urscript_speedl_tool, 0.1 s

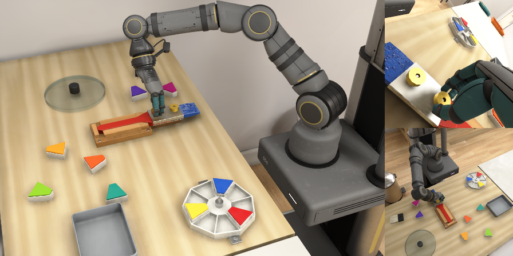R -94 792 1064, 0 100 0, 34 0 -94, 21, tips 14 23 104, 18 56 105, 3 57 105. Base. Camera 843, 0 63 78, 100 0 0

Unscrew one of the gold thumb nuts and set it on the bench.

speedl(in_tool([0.001, 0.003, -0.005, 0.01, 0.03, 1.93]), a=5)
rq_move(173)
set_thumb([-0.005, -0.027, 0.001])
set_index([0.000, 0.028, 0.001])
set_middle([0.000, 0.023, 0.000])
set_base([0.000, 0.000, 0.00])
